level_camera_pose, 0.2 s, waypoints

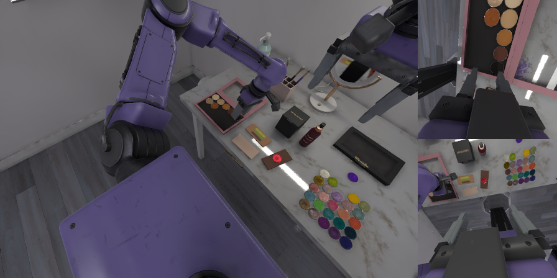R 243 227 219, 0 100 0, 62 0 -78, 94. L 125 545 431, -34 94 -4, 75 30 59, 44. Camera 599, 0 87 49, 100 0 0
R561557305500600500562500422094 L531636358466594496575530559044

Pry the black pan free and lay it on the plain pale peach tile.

L530636359464593496573531561044
